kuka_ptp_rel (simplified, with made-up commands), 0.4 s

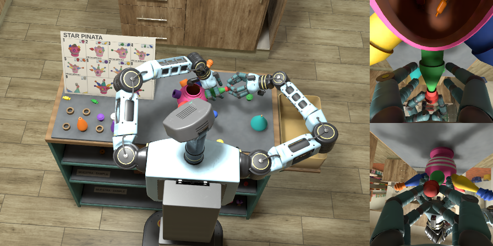R joints 102 69 -105 102 -28 51 11, 500 -153 1061, 15 88 -45, -99 12 -10, 25, tips 19 -21 131, 19 21 131, -19 10 128, -19 -10 128. L joints 116 10 -115 81 -46 50 60, 496 -98 1019, 4 -47 -88, 100 8 -1, 52, tips 18 34 131, 19 -34 131, -19 -33 131, -19 34 131. Torso joints 675. Base. Camera -635 45 2566, 53 -1 -85, 5 -100 4

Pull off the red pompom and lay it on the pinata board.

R: PTP_REL {A1 0.35, A2 -0.21, A3 -0.06, A4 0.05, A5 -0.58, A6 0.09, A7 0.81}
R: GRIP(11.4)
R: SET_thumb({thumb_x 0.0, thumb_y -2.2, thumb_z 0.9})
R: SET_index({index_x 0.0, index_y 4.4, index_z 1.4})
R: SET_middle({middle_x 0.0, middle_y 3.4, middle_z 1.2})
R: SET_ring({ring_x 0.0, ring_y -3.6, ring_z 1.2})
L: PTP_REL {A1 -0.06, A2 -0.01, A3 -0.02, A4 -0.07, A5 0.00, A6 -0.01, A7 -0.06}
L: GRIP(52.8)
